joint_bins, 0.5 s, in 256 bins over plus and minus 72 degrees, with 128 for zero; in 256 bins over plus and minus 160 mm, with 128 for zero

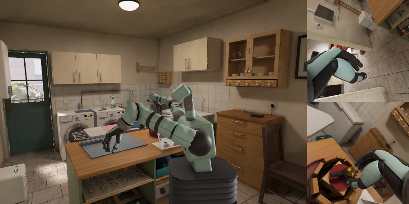R joints 113 114 -104 49 106 -126 134, 201 -819 1123, 0 -4 -100, -77 -63 3, 38, tips 13 14 104, 18 64 105, 3 65 106. L joints 79 102 -42 107 119 -83 18, 494 386 1170, 20 30 -93, -85 53 -1, 15, tips 13 -26 105, 17 -54 105, 4 -53 105. Torso joints 222. Base. Camera 336 1161 1474, -4 -99 -12, -100 4 -1

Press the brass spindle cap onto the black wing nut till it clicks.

132 111 136 130 152 93 165 120 128 128 128 128 128 128 128 128 128 128 128 128 128 128 128 128 47 128 128 128 128 128 128 128 128 128 128 128 128 128
